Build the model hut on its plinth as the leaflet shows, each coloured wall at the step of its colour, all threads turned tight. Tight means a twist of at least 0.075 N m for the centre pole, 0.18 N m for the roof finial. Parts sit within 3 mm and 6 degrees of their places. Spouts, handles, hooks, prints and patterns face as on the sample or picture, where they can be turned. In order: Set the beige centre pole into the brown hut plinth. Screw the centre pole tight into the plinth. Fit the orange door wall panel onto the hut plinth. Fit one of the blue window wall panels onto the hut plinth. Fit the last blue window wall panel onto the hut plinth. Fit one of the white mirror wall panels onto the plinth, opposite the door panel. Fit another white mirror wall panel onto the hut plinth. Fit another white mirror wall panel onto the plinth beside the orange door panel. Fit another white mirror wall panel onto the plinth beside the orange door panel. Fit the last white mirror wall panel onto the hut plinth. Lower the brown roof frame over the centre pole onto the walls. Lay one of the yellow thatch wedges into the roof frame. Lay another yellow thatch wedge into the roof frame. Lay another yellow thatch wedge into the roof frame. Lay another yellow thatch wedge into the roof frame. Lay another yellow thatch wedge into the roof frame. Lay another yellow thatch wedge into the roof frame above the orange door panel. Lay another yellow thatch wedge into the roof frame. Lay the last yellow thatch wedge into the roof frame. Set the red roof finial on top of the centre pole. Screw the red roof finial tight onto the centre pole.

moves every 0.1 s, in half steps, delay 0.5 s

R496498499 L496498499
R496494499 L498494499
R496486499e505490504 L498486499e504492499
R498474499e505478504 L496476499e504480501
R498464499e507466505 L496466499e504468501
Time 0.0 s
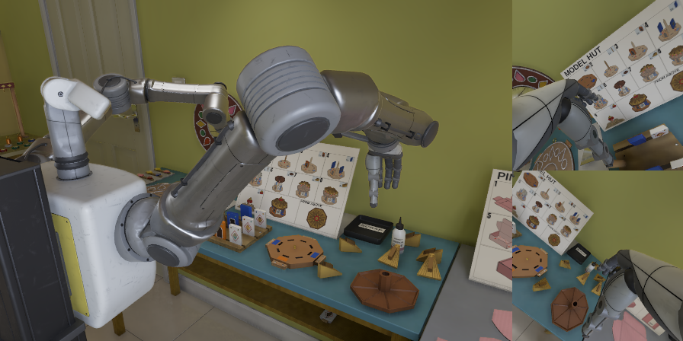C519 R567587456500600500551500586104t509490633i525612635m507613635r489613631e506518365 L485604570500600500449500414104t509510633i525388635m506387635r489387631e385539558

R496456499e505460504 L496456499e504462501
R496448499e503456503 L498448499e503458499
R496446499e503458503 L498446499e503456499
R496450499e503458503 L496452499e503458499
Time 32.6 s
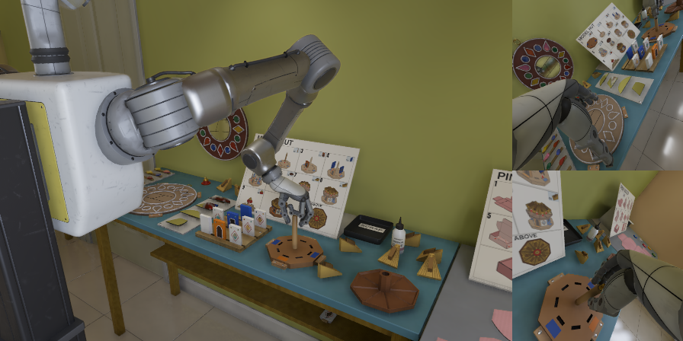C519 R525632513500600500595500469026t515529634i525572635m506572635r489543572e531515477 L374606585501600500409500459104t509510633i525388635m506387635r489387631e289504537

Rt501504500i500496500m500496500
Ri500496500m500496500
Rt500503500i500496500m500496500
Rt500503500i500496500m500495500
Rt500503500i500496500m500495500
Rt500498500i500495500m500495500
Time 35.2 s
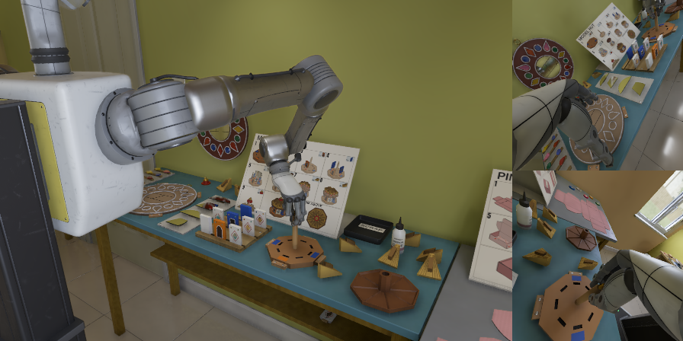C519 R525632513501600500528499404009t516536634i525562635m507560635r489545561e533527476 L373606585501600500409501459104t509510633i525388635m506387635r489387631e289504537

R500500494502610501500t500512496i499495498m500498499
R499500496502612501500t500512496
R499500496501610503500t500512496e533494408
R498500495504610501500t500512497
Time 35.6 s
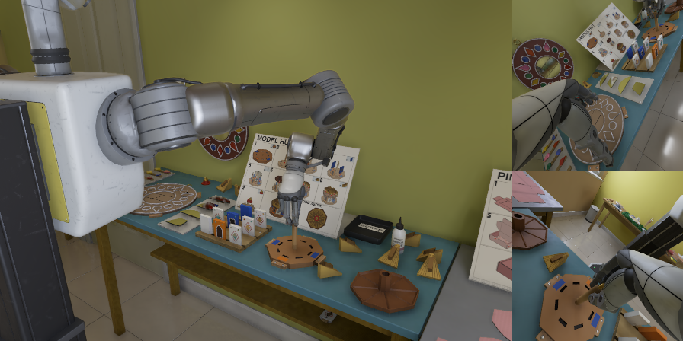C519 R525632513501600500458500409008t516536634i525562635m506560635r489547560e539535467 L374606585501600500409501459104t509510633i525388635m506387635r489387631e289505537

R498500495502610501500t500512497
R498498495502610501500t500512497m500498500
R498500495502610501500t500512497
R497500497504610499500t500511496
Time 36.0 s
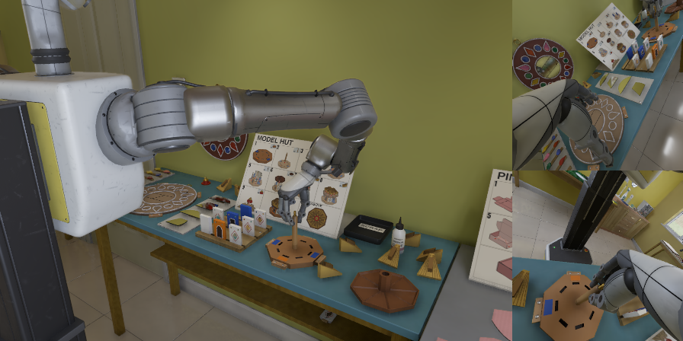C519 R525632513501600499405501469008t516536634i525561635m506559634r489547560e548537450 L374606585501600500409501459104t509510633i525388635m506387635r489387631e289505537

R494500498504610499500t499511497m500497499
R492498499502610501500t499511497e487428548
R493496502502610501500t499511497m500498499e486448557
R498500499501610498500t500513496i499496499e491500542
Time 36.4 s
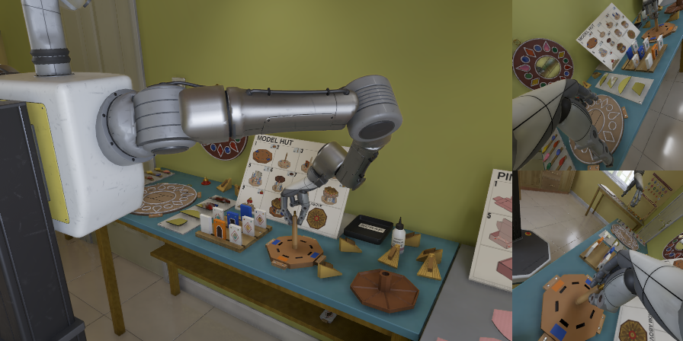C519 R526632513500600499418501557008t516536634i526562635m506560635r489547560e553533432 L374606585501600500409500459104t509510633i525388635m506387635r489387631e289505537

R499502496501610498500t500513496e501546522
R499502491499604497500t500513496e499566525
R496502492497584497500t499512496
R495500496499560497500t499512496
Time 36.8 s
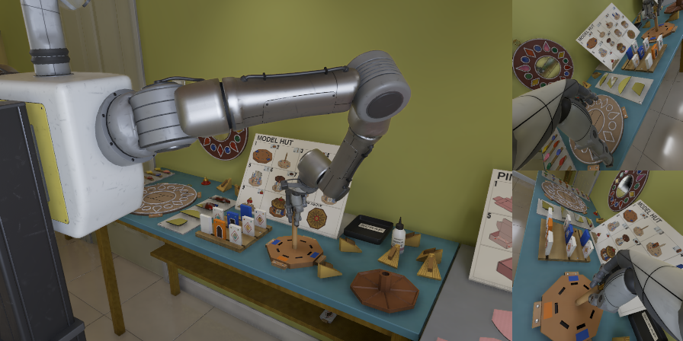C519 R525632513499600500486500599008t516535634i525561635m506559635r489547560e552520431 L374605584500600500409500459104t509510633i525388635m506387635r489387631e289505537

R496498499499532497500t499511497
Rt499511497
R496498499501500498500t499511497
Rt499511496
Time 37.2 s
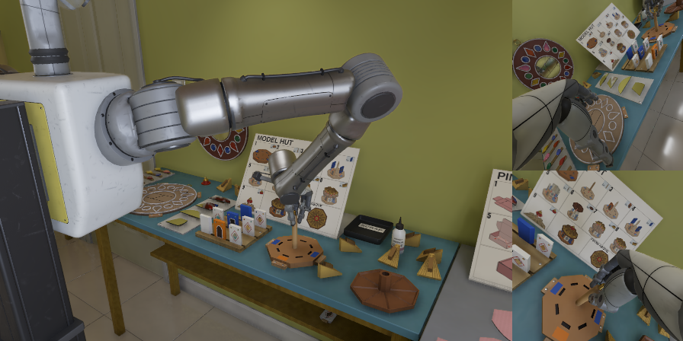C519 R526632513498600501562501578008t516536634i525562635m506560635r489547560e552526436 L374605585501600500409501459104t509510633i525388635m506387635r489387631e289505537

Rt499511497i499494498
Rt499508498i499496499m500498500
Rt500502500i500499500m500499500
R498498499t500499500i500501500m500501500
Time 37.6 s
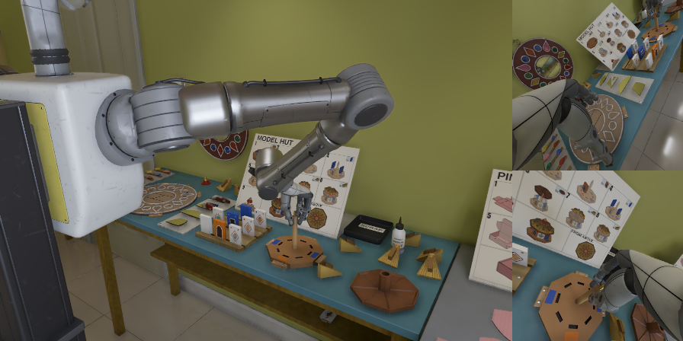C519 R526632513499600500582501558008t516537634i526562635m506560635r489547560e551529442 L374606585501600500409500459104t509510633i525388635m506387635r489387631e289505537

hold
R498498499500498500500i500501500m500501500
R498498499500494500500t500499500i500501500m500502500
R499498497500488500500t500497500i500504500m500504500
R499500497500474500500t499494500i500508500m500511500r500498504
R499500497500456500500m500511500r500499505e505490474
R501498498500428500500t500497500m500506500r500499506
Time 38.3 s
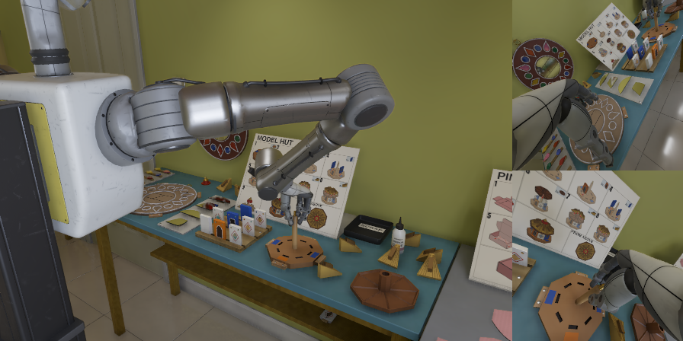C519 R526632513500600500581500558011t516535634i526563636m506561635r489547560e551529442 L374606585500600500409500459104t509510633i525388635m506387635r489387631e289505537

R501498498502402501500m500501500r500499506e510474444
R499498496502392501500
R499498496500390500500r500498504
R499498496499388502500r500499502
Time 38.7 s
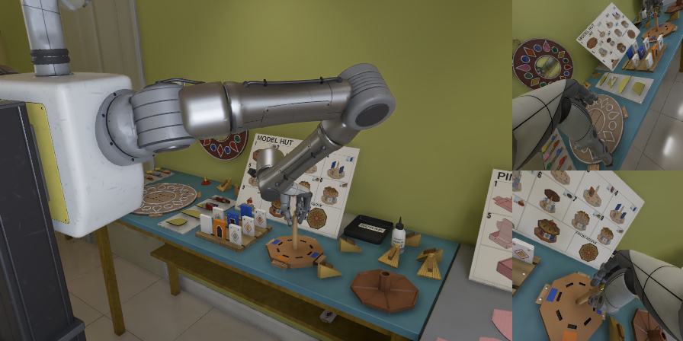C519 R525632513500600500577500564016t516533634i526566636m506565635r489547560e551529440 L374606585501600500409500459104t509510633i525388635m506387635r489387631e289505537

R501498496499388502500
R501498496499390502500
R501498498499390502500
R501498498499390502500
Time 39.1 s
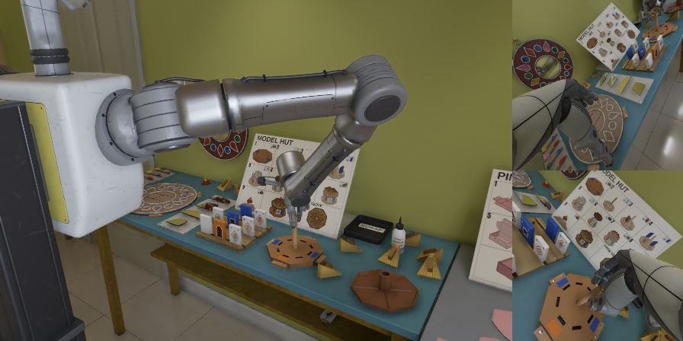C519 R525632513501600500520500598027t515529634i526572636m506573635r489545569e553524430 L374606585501600500409501459104t509510633i525388635m506387635r489387631e289505537

R501496498499390502500
R499496497497390501500
R499498497498390499500
R501498498498388499500
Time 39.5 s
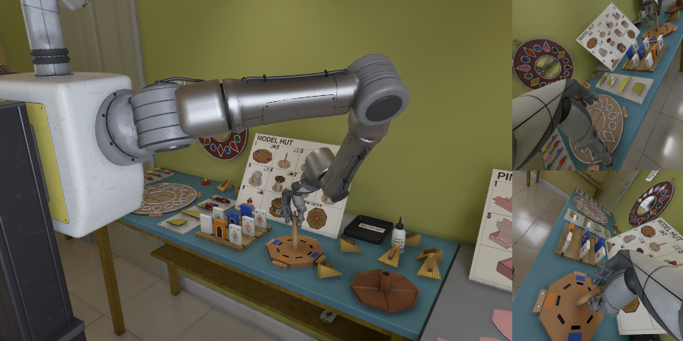C519 R525632513501600500441501581027t515529634i526572636m506573635r489544571e553524430 L374606585500600500409500459104t509510633i525388635m506387635r489387631e289505537

R500496500498390499500
R498496499498390499500
R498498499497390497500
R500498500497388497500
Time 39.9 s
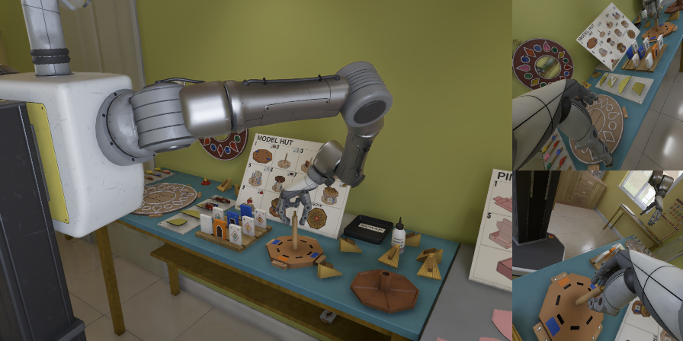C519 R525632512500600501401500513027t515529634i526572636m506573635r489544571e549528446 L374606585500600500409500459104t509510633i525388635m506387635r489387631e289505537

R501498498499388497500e460490558
R501496498498390499500
R501496498498390499500
R500498500499390497500
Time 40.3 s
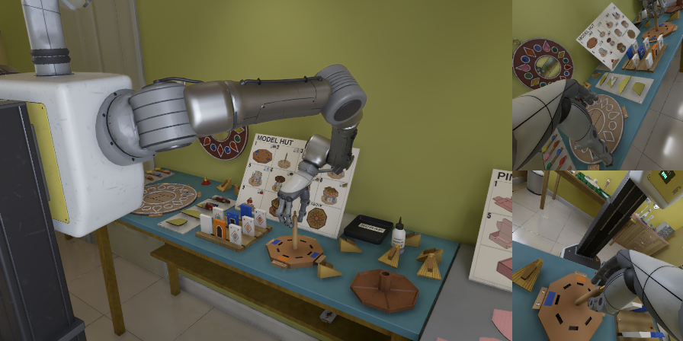C519 R525632512499600501423500436027t515529634i526572636m506573635r489544571e541530464 L374606585500600500409500459104t509510633i525388635m506387635r489387631e289505537

R500498500499394497500
R500496500500414500500e494482504
R498498499500440500500
R501500498501468498500
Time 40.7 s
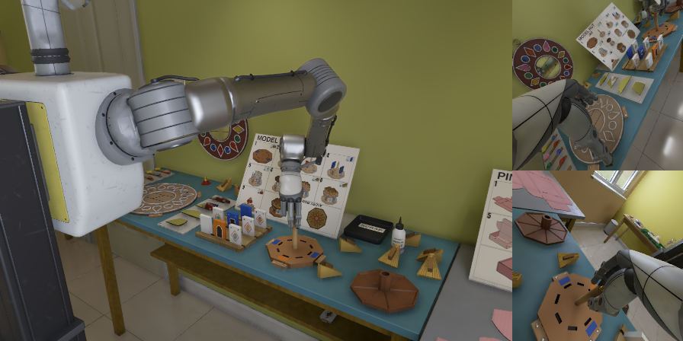C519 R525632512499600501494501400027t515529634i526572636m506573635r489544571e534527475 L373606585501600500409500459104t509510633i525388635m506387635r489387631e289505537

hold
R499498497
hold
hold
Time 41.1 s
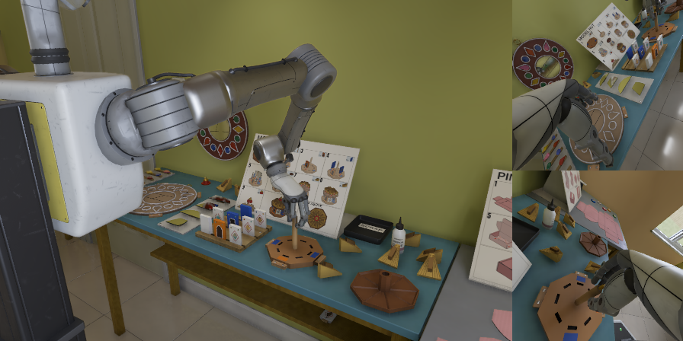C519 R525632513499600500563500423027t515529634i526572636m506573635r489544571e530520479 L373606585501600500409501459104t509510633i525388635m506387635r489387631e289505537

Rt500501500i500499500
Rt501504500i500495500m500496500
Rt501505500i500494500m500495500
Rt501505500i500494500m500495500
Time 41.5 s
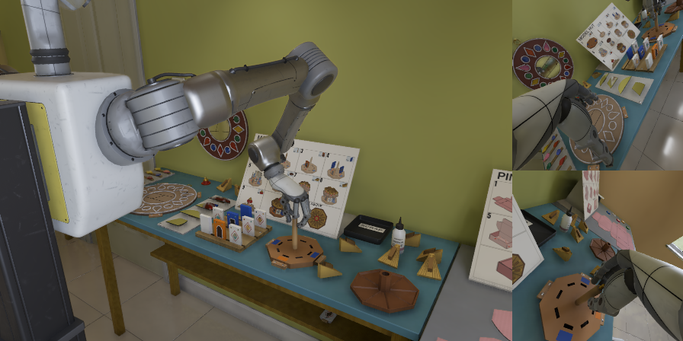C519 R525632513500600500574500432027t515529634i526572636m506573635r489544571e530519479 L374606585501600500409500459104t509510633i525388635m506387635r489387631e289505537

Rt501504500i500494500m500495500
Rt501504500i500494500m500495500
Rt500499500i500494500m500495500
Rt500499500i500498499m501495500
Ri499499499m501495500
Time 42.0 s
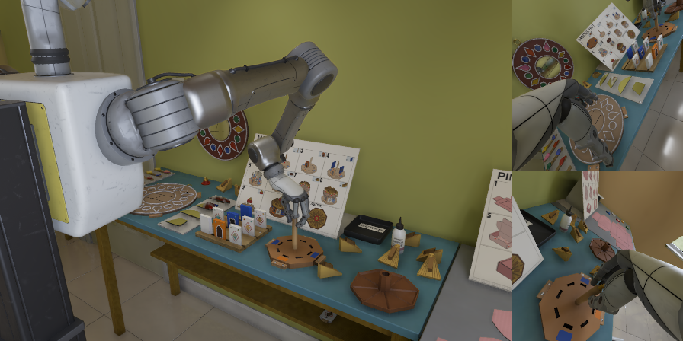C519 R525632512500600500573500432020t516532634i526567636m506569635r489544571e530519479 L374606585501600500409501459104t509510633i525388635m506387635r489387631e289505537

Rm500495500
Rt500504499i499497499m500499499
Rt501508498i499495499m499498498r500500499
Rt501512497i499493498m499496497r500500497
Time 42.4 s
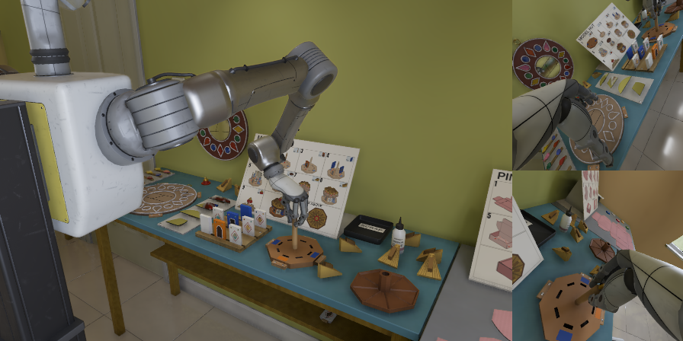C519 R525632512500600500573500432012t516534635i526561637m506562636r489544571e530519479 L373606585501600500409501459104t509510633i525388635m506387635r489387631e289505537

Rt501510498r500500497
Rt500508498i499494498r500500497
R501498496500514500500t500507498m500497499r500500497
R501498496500536500500t500507498r500500497
R501500496500566500500t500508498r500500497
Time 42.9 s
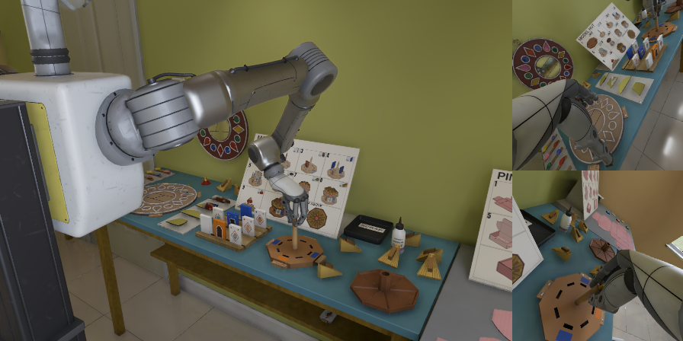C519 R525632512500600500573500432009t516535634i526561636m507560635r489544570e530519479 L374606585501600500409500459104t509510633i525388635m506387635r489387631e289505537

R501500496502592501500t500508498r500501497
R501500496502606501500t500510497i498494498r500501497
R501500496502610501500t500511496i498493497m500497498
R499500496502610501500t500511496m500496498r500501498e527540467
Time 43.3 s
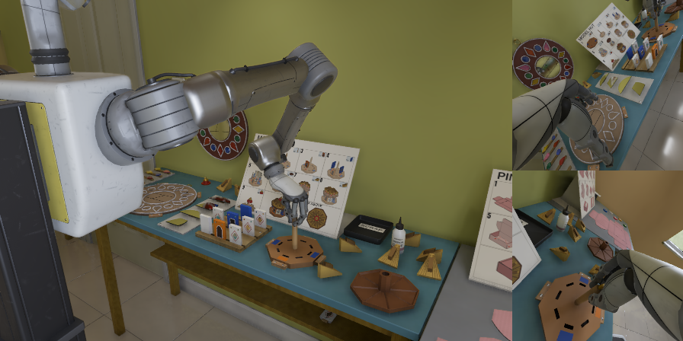C519 R525632512500600500571500429008t516536634i526561636m506559635r489544567e530519479 L373606585501600500409501459104t509510633i525388635m506387635r489387631e289505537

R499500496501610503500t500511497
R499498496501612503500t500512497m500497499r500501499
R501498496502612501500t500512497r500501499
R501500496502612501500t500512496i499494498m500498499e540510425
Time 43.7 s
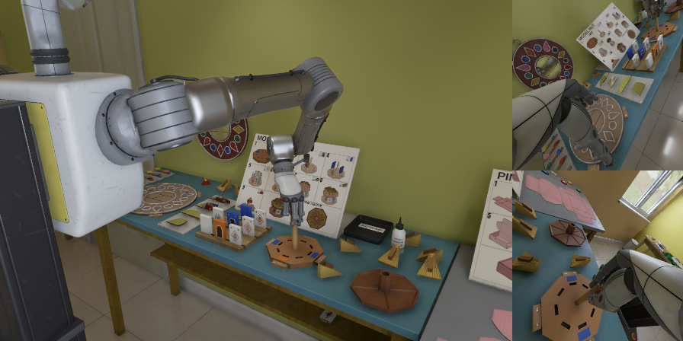C519 R525632513501600500516500401008t516535634i526561636m506559635r489545563e533527476 L373606585501600500409501459104t509510633i525388635m506387635r489387631e289505537

R499500496502612501500t500512497
R499500496502612501500t499512497
R499498496502612501500t499512497
R499500496502612501500t499512496
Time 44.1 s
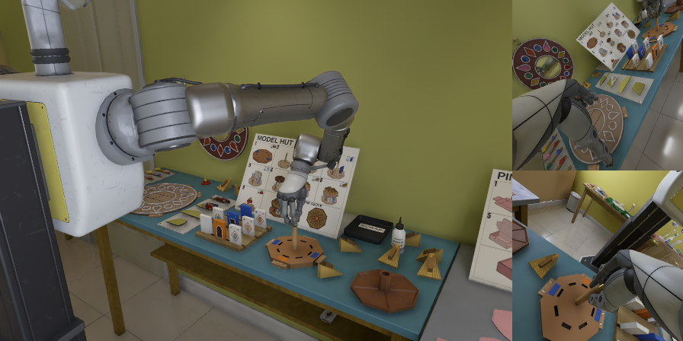C519 R525632513500600500431500428008t516535634i526560635m506558635r489546561e540534466 L374606585501600500409501459104t509510633i525388635m506387635r489387631e289505537

R498500495504612501500t499512496
R498498495504612501500t499511497
R498498495502612501500t499511497
R495500496502612501500t499511497i498493498
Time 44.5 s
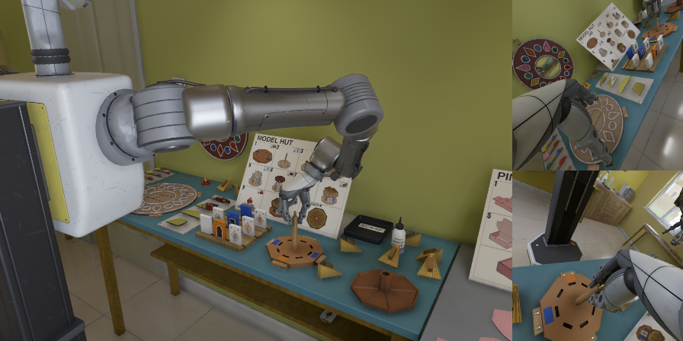C519 R525632513501600499400501502008t516535634i526560635m506558635r489546560e548534449 L374606585501600500409501459104t509510633i525388635m506387635r489387631e289505537

R494498500504612501500t499511497
R494496500504610501500t499511497e490458539
R496498499503610499500t499512496e496498528
R499500496499612497500t499512496e503544516
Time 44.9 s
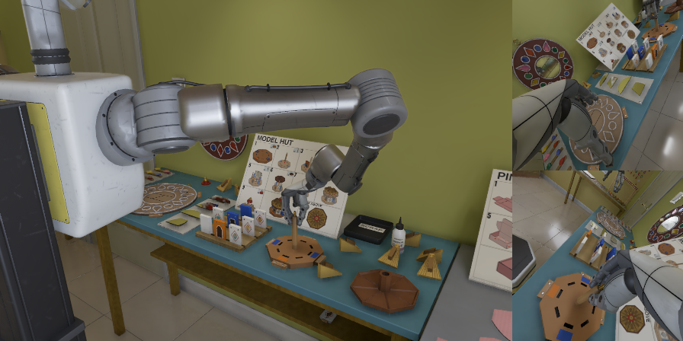C519 R526632513501600499426501568008t516536634i526560635m507559635r489546560e553530430 L374606585501600500409500459104t509510633i525388635m506387635r489387631e289505537

R498502493497612497500t499512496e500562530
R498502493499610497500t499512496
R497498497499612497500t498512496e481540582
R494498498499598497500t498512496
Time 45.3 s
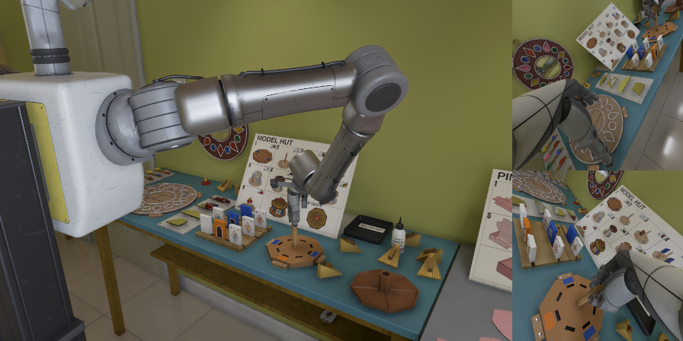C519 R525632514498600501500499600008t516535634i526560636m506558634r489546560e552520431 L374606585500600500409500459104t509510633i525388635m506387635r489387631e289505537

R494498498499574497500t498512497e478518567
R497498497499544497500t498511497
R496498499499518497500t498511497m500497499
Rt498511496
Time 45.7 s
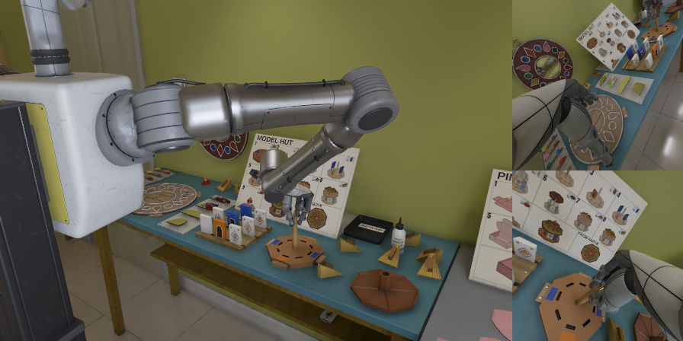C519 R526633513499600501580501559008t516536634i526560636m507559635r489546560e552530437 L374606585500600500409500459104t509510633i525388635m506387635r489387631e289505537

Rt497510497m500498499
R498498499500500500500t498510497m500497499
Rt499505499i499496499m500498500
Rt500501500i500501500m500500501
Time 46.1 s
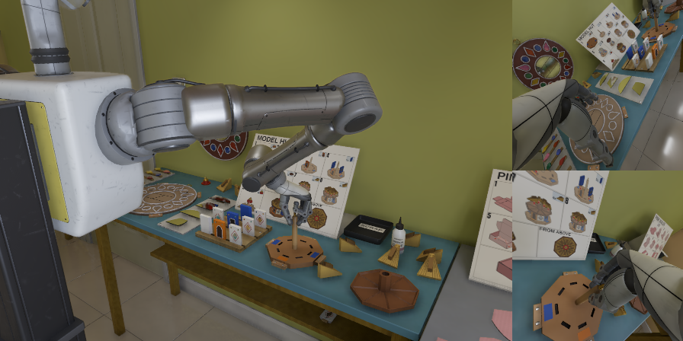C519 R526633513500600500599500516008t516536634i526561636m507559635r489546560e548534449 L374606585500600500409500459104t509510633i525388635m506387635r489387631e289504537

R498498499500498500500t500499500m500501500
Ri500501500
R498498499500496500500t500499500m500501500
R498498499500492500500t500499500i500501500m500502500
R499498497500482500500t499495500i499506500m500507500r500499501
R501500498500468500500t499493500i500512499m500513499r500498505
